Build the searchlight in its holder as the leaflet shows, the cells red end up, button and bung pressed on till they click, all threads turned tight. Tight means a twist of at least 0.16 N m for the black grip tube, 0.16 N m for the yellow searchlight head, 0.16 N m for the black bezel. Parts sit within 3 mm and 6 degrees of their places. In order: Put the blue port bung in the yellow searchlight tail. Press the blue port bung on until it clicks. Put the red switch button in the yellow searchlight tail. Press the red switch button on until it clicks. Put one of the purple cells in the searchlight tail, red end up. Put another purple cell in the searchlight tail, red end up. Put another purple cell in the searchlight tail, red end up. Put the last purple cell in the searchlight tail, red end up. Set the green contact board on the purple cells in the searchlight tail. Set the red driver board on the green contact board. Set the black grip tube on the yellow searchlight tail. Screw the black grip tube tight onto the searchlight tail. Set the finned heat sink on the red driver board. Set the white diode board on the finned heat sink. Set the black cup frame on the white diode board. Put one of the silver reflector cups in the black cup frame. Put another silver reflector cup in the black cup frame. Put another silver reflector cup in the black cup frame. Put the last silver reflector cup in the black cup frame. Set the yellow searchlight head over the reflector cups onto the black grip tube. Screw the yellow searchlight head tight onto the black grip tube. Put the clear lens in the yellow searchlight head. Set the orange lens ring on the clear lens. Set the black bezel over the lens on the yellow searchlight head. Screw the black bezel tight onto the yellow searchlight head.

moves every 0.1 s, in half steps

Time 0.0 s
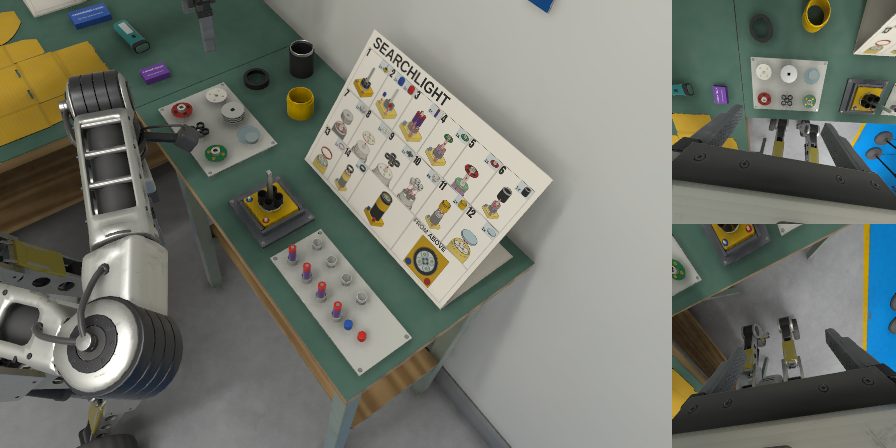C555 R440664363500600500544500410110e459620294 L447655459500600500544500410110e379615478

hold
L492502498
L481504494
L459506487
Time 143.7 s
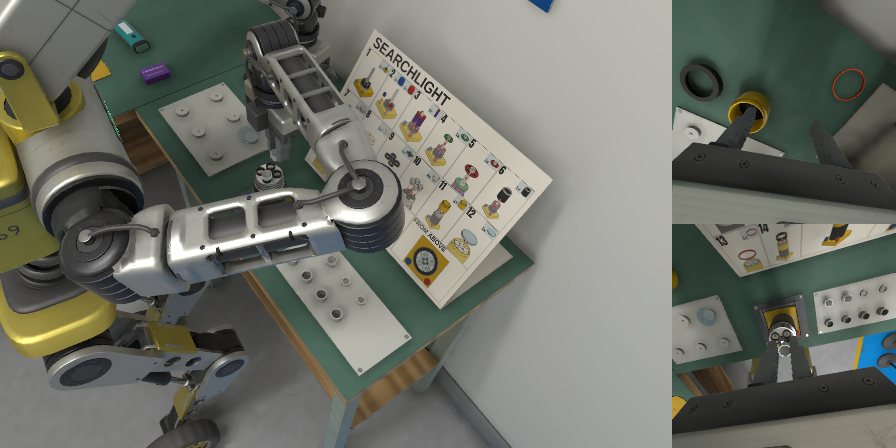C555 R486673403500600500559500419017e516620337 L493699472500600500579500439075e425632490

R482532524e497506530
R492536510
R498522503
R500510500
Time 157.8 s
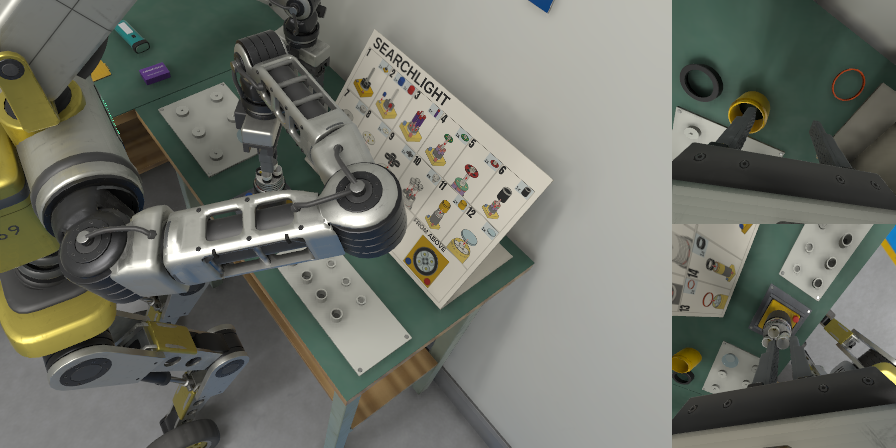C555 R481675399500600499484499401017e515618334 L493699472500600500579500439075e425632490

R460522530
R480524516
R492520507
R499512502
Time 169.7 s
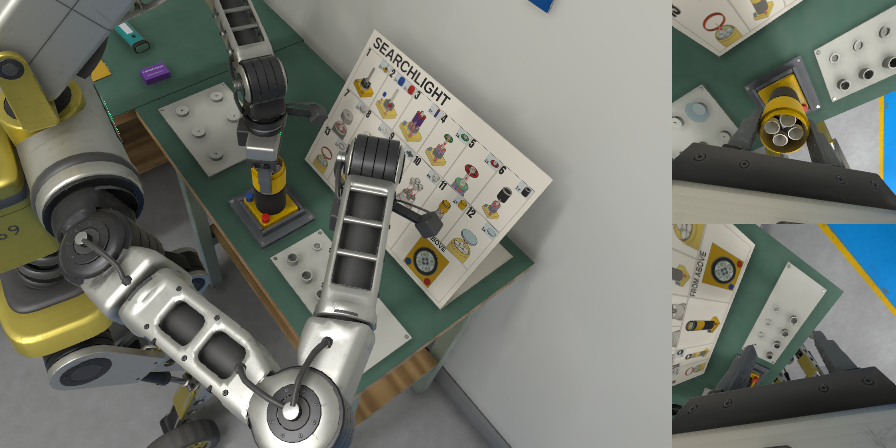C555 R518672351500600500484500401080e501629281 L482687402500600500484500401058e450624466

L500500500500596500500
L500500500500592500500e500504500
L500500500500576500500
L500500500500552500510
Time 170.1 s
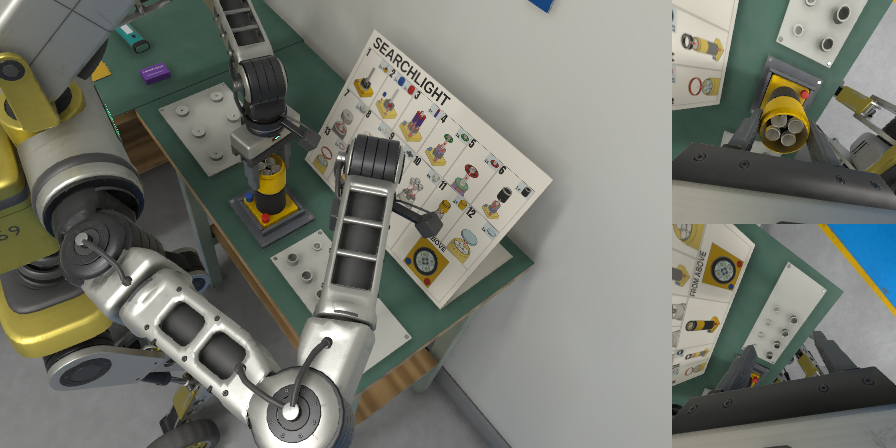C555 R518672350500600500484500401080e501629281 L482688402500600500427500432058e450626466

L500500500500506500509
L500502500500462500500
L500500500500424500500
L500500500500400500500
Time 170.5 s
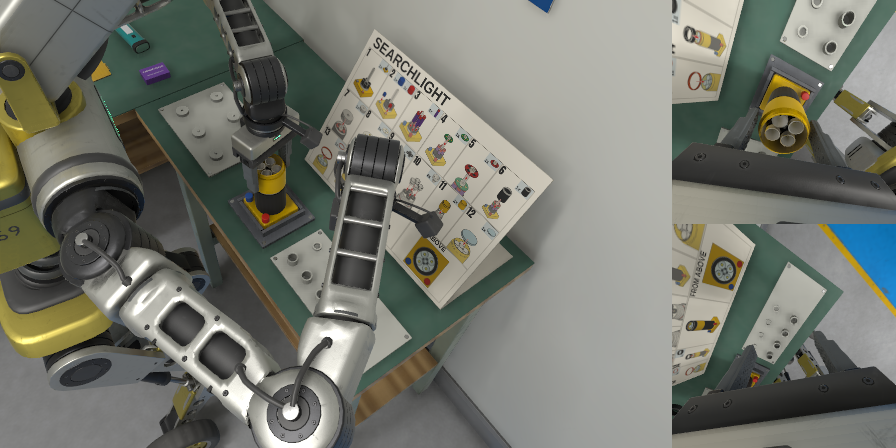C555 R518672351500600500484500401080e501629281 L482688402500600500443500418068e450626466

L500500500500392500500e499486497
L500500500500390500500
L500500500500390500500
L500500500500390500500e497482496
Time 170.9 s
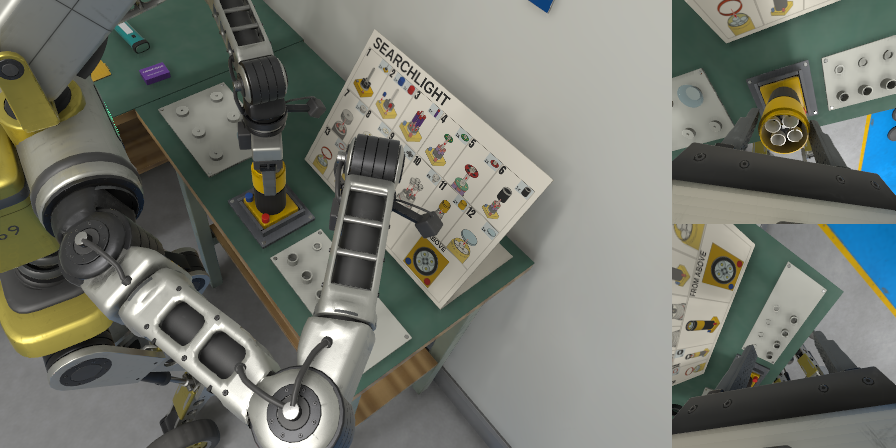C555 R518672351500600500484500401080e501629281 L482688402500600500522500402067e450623466

L500500500500390500500
L500500500500390500500
L500500500500390500500
L500500500500388500500
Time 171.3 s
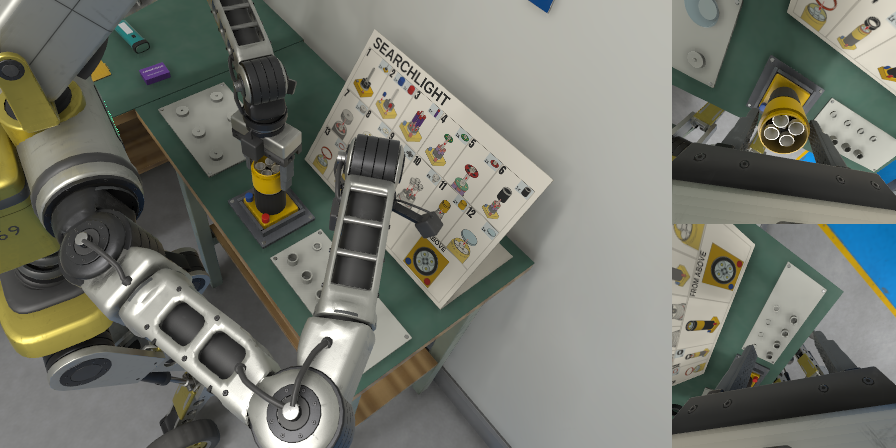C555 R518672351500600500484500401080e501629281 L482688402500600500587500450067e449619465

L500500500500388500500e497478494
L500500500500390500500
L500500500500390500500
L500500500500390500500
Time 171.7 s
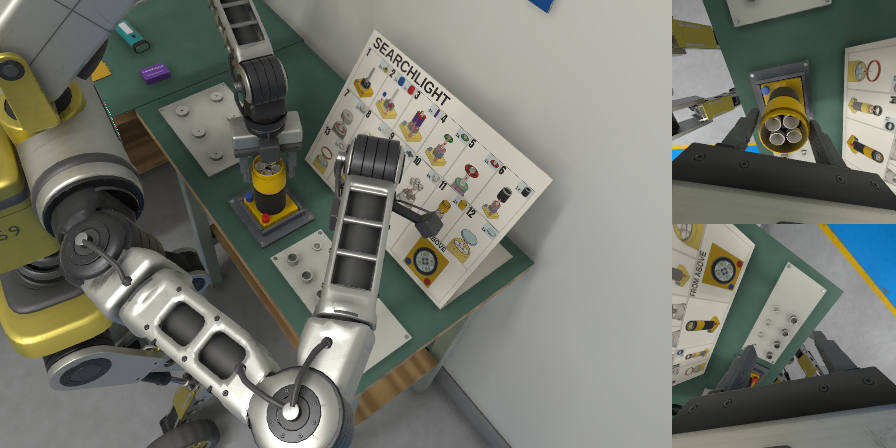C555 R518672351500600500484500401080e501629281 L482688402500600500595500531067e449615463

L500500500500390500500
L500498500500390500500e496474491
L500500500500390500500
L500500500500390500500
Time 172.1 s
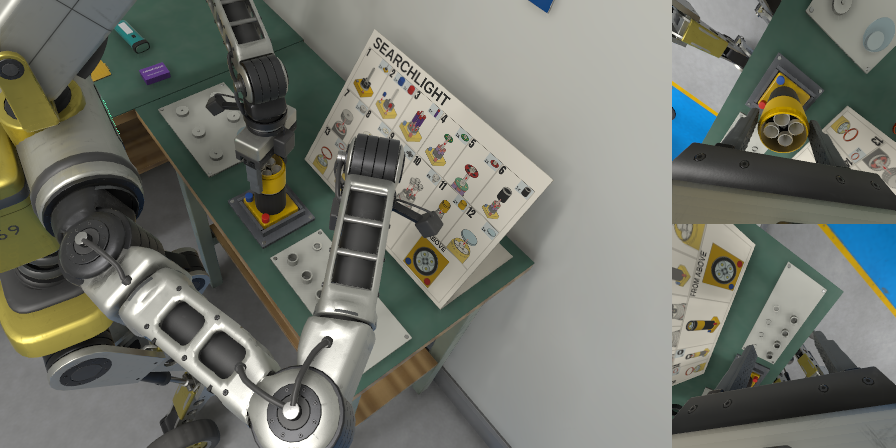C555 R518672351500600500484500401080e501629281 L482688402500600500541500591067e448610462

L500500500500390500500
L500500500500390500500
L500500500500388500500e494468478
L500500500500388500500
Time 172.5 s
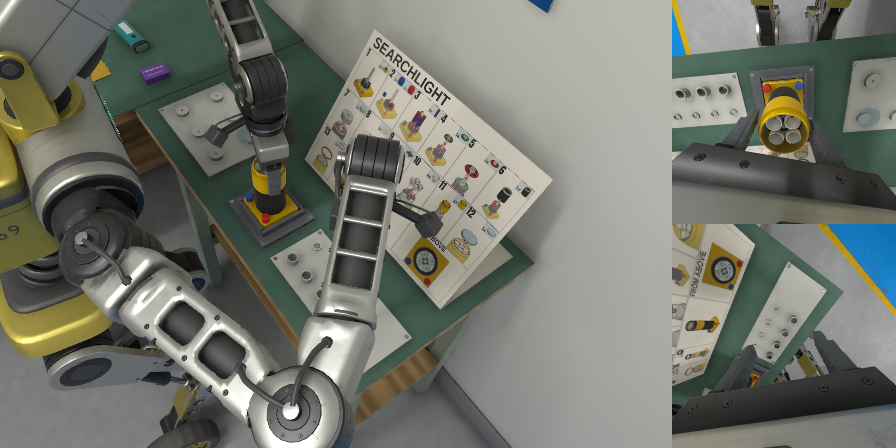C555 R518672351500600500484500401080e501629281 L482688402500600500459500591067e447605458

L500498500500390500500
L500500500500390500500
L500500500500390500500
L500500500500394500500
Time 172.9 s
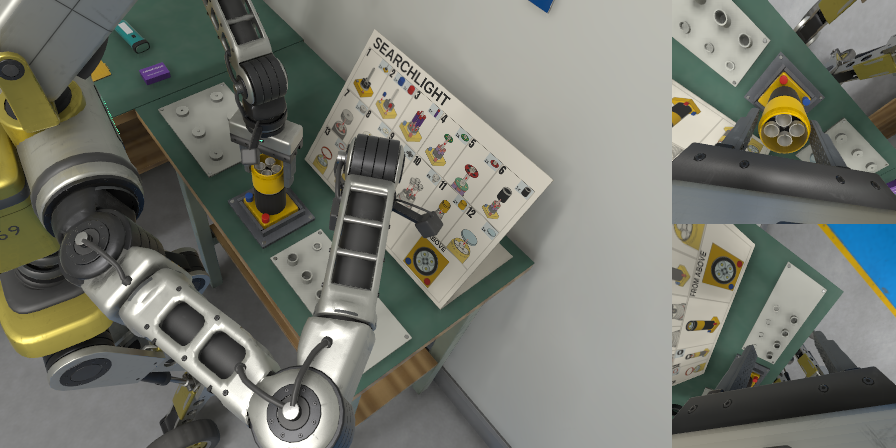C555 R518672351500600500484500401080e501629281 L482688402500600500405500531067e445598454

L500500500500414500500
L500500500500438500500
L500500500499466502500
hold
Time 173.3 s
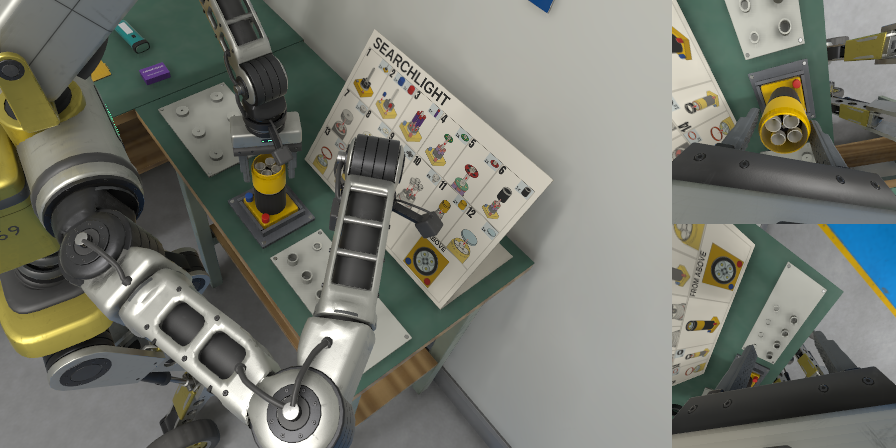C555 R518672351500600500484500401080e501629281 L482688402500600500402500482067e444594450

hold
L500500500500524500487
L500500500501550498500
L500500500500578500500
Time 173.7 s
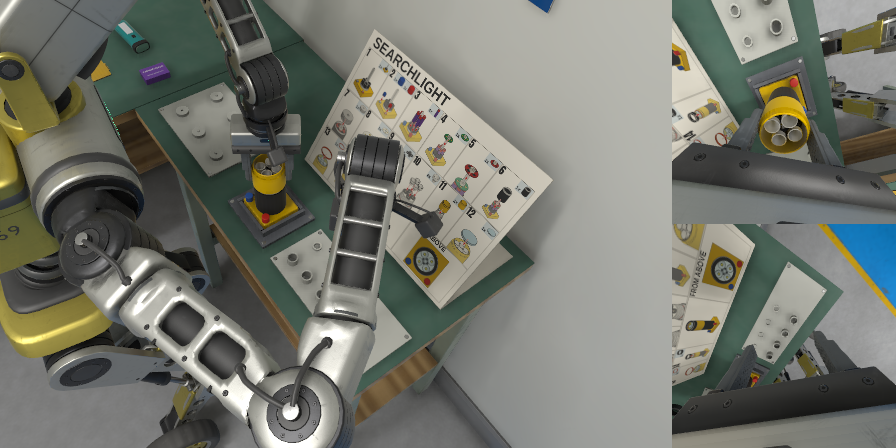C555 R518672351500600500484500401080e501629281 L482688402500600500400500500059e445596451

L500500500500600500500
L500500500500608500500
L500500500500610500500
L500500500500610500500
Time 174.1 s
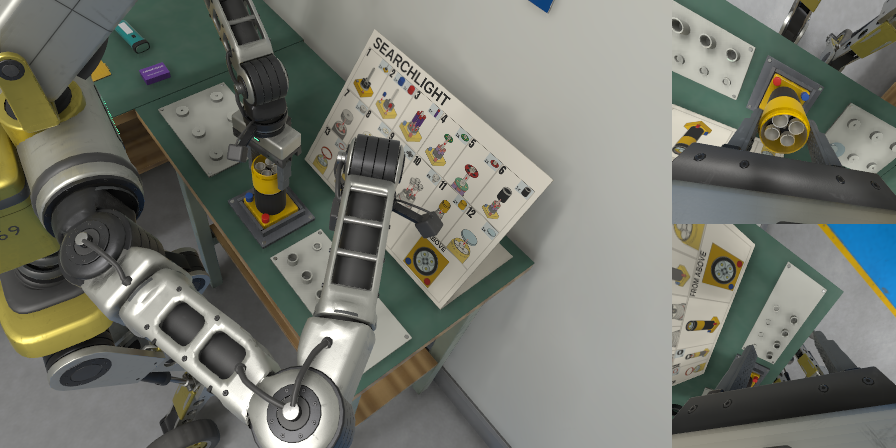C555 R518672351500600500484500401080e501629281 L482688402500600500429500571059e446603457

L500500500500610500500
L500500500500610500500
L500500500500612500500e504520514
L500500500500612500500
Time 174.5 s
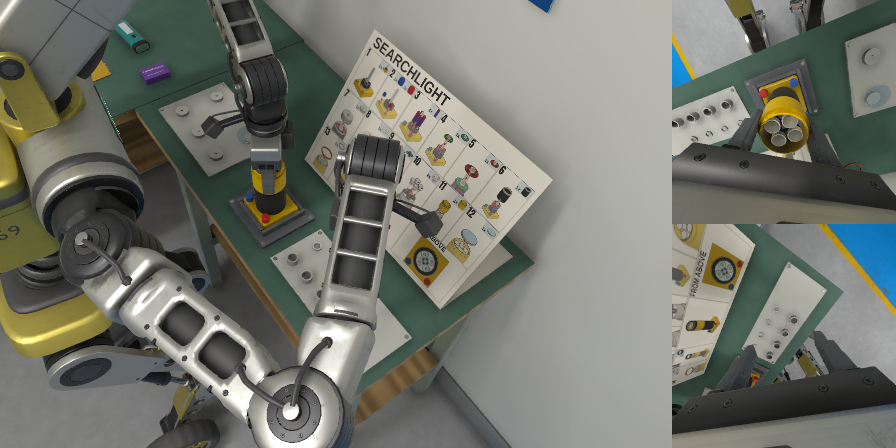C555 R518672351500600500484500401080e501629281 L482688402500600500505500600059e448608460

L500500500500610500500
L500500500500610500500
L500500500500610500500
L500500500500610500500
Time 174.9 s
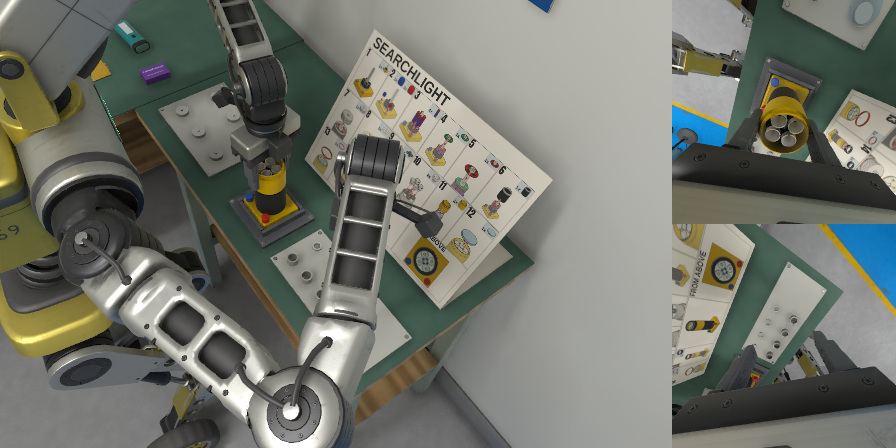C555 R518672351500600500484500401080e501629281 L482688402500600500577500563059e449614463

L500500500500610500500e501516507
L500500500500610500500
L500500500500610500500
L500500500499612502500
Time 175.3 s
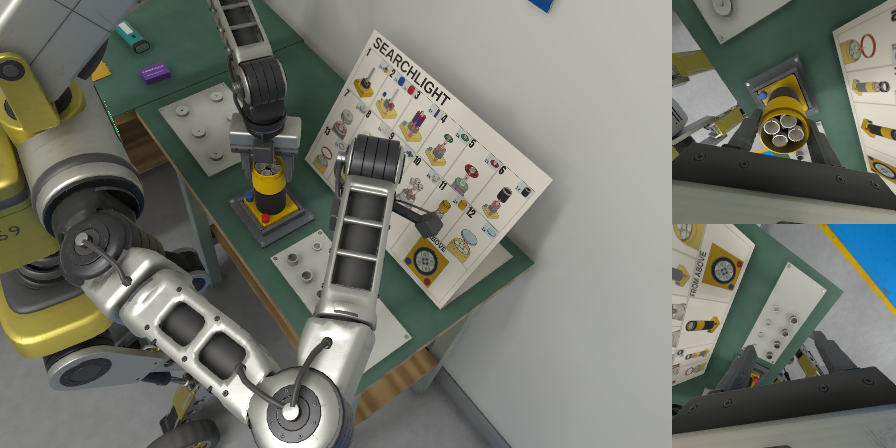C555 R518672350500600500484500401080e501629281 L482688402500600500599500485059e449618464

L500500500500612500500
L500500500500610500500e501508503
L500500500500610500500
L500500500500610500500
